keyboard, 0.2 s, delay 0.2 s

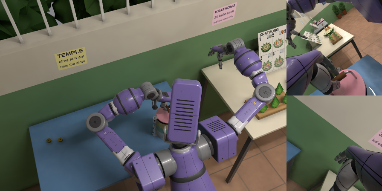R 398 1207 1205, 0 100 0, -40 0 92, 96, tips 15 -12 123, 21 106 124, 4 106 125, -13 107 122. L 105 1273 912, 3 100 3, -93 4 -37, 9, tips 16 -35 123, 24 -60 125, 5 -60 125, -10 -43 56. Base. Camera 1502, -2 79 62, 100 2 0

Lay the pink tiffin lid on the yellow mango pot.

L> r7 x9
